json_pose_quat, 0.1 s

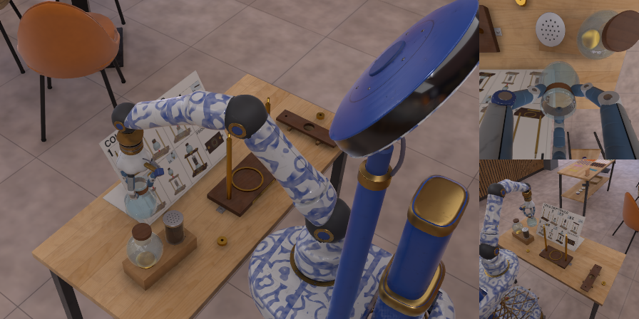R 570 110 210, 0 0 -100, 55 83 0, 42, tips 0 -31 145, 25 15 146, -24 14 146. Base. Camera -247 880 1435, 38 -59 -71, -83 -55 1
{"arm": {"position": [0.570, 0.110, 0.210], "rotation": [0.002, 0.288, 0.957, -0.002], "gripper": 0.042, "thumb": [0.000, -0.031, 0.145], "index": [0.025, 0.015, 0.146], "middle": [-0.024, 0.014, 0.146]}, "base": [0.000, 0.000, 0.000]}

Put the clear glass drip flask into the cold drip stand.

{"arm": {"position": [0.559, 0.059, 0.228], "rotation": [-0.002, 0.289, 0.957, -0.005], "gripper": 0.027, "thumb": [0.000, -0.004, 0.133], "index": [-0.008, -0.005, 0.124], "middle": [0.009, -0.005, 0.124]}}
